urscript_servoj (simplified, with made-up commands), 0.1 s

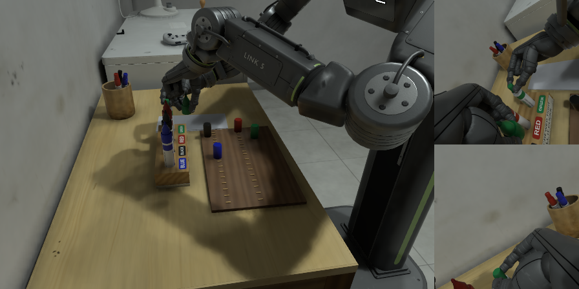R joints 27 33 -59 100 -24 -34 149, 565 -41 866, 47 81 -35, 86 -51 -3, 2, tips 13 28 105, 14 49 106, 5 38 53, -9 36 47, -18 35 43. L joints 44 29 -52 102 47 -70 9, 525 46 893, 0 1 -100, -70 71 0, 16, tips 13 -25 105, 19 -54 105, 5 -52 106, -8 -37 47, -18 -35 43. Torso joints 735. Base. Camera 555 682 1195, -13 -83 -54, -99 16 -1
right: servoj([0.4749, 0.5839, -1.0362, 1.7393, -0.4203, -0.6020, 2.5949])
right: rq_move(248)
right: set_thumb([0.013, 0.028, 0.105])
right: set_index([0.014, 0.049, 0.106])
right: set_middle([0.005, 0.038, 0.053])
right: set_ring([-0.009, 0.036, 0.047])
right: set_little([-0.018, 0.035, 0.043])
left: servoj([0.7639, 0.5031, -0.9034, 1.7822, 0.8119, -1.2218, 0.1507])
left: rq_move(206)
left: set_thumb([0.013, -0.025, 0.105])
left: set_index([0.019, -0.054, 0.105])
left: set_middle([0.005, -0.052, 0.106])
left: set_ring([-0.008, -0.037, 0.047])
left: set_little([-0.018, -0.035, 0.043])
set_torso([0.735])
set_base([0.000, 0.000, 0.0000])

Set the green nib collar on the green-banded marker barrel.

right: rq_move(249)
right: set_thumb([0.014, 0.028, 0.105])
right: set_little([-0.018, 0.034, 0.044])
left: rq_move(253)
left: set_thumb([0.013, -0.036, 0.102])
left: set_index([0.018, -0.048, 0.104])
left: set_middle([0.005, -0.048, 0.104])
set_base([0.000, 0.000, -0.0001])
